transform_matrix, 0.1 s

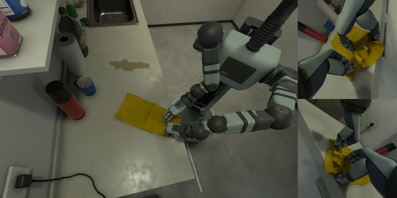R 475 -155 20, 20 -8 -98, 89 -39 22, 58, tips 12 4 105, 18 74 106, 4 74 105, -10 75 102. L 543 -123 15, 1 -1 -100, -15 99 -1, 0, tips 14 -32 105, 19 -42 106, 3 -38 105, -11 -38 102. Camera 822 -136 755, -44 -22 -87, -55 83 7
right matrix: 0.397 0.895 0.204 0.475 0.918 -0.389 -0.081 -0.155 0.007 0.219 -0.976 0.020; gripper: 0.058; thumb: 0.012 0.004 0.105; index: 0.018 0.074 0.106; middle: 0.004 0.074 0.105; ring: -0.010 0.075 0.102
left matrix: -0.988 -0.152 0.007 0.543 -0.152 0.988 -0.008 -0.123 -0.005 -0.009 -1.000 0.015; gripper: 0.000; thumb: 0.014 -0.032 0.105; index: 0.019 -0.042 0.106; middle: 0.003 -0.038 0.105; ring: -0.011 -0.038 0.102

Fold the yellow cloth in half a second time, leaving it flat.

right matrix: 0.413 0.898 0.152 0.473 0.911 -0.409 -0.062 -0.154 0.006 0.164 -0.986 0.017; gripper: 0.051; thumb: 0.012 0.007 0.105; index: 0.018 0.070 0.106; middle: 0.004 0.069 0.105; ring: -0.010 0.072 0.102
left matrix: -0.988 -0.153 0.007 0.544 -0.153 0.988 -0.009 -0.123 -0.005 -0.010 -1.000 0.014; thumb: 0.015 -0.052 0.097; index: 0.016 -0.032 0.101; middle: 0.004 -0.033 0.102
